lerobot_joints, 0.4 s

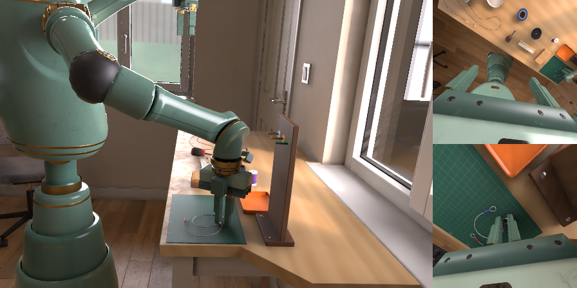R joints 9 75 -27 89 98 -80 -15, 347 -537 895, 2 1 -100, 68 -73 0, 12. L joints 128 8 -95 79 164 -119 112, 412 -8 1323, 0 0 -100, 0 -100 0, 110. Torso joints 427. Camera 19 -1213 1279, 39 88 -26, 92 -39 6
{"right_j1.pos": 8.5, "right_j2.pos": 74.9, "right_j3.pos": -27.1, "right_j4.pos": 88.6, "right_j5.pos": 97.9, "right_j6.pos": -79.8, "right_j7.pos": -14.7, "right_grip.pos": 11, "left_j1.pos": 128.3, "left_j2.pos": 7.7, "left_j3.pos": -95.1, "left_j4.pos": 79.3, "left_j5.pos": 164.1, "left_j6.pos": -118.6, "left_j7.pos": 112.1, "left_grip.pos": 100, "t1.pos": 426.8}

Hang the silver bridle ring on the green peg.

{"right_j1.pos": 3.4, "right_j2.pos": 90.1, "right_j3.pos": -25.7, "right_j4.pos": 98.7, "right_j5.pos": 104.0, "right_j6.pos": -70.6, "right_j7.pos": -9.8, "right_grip.pos": 7, "left_j1.pos": 128.3, "left_j2.pos": 7.7, "left_j3.pos": -95.1, "left_j4.pos": 79.3, "left_j5.pos": 164.1, "left_j6.pos": -118.6, "left_j7.pos": 112.1, "left_grip.pos": 100, "t1.pos": 426.9}
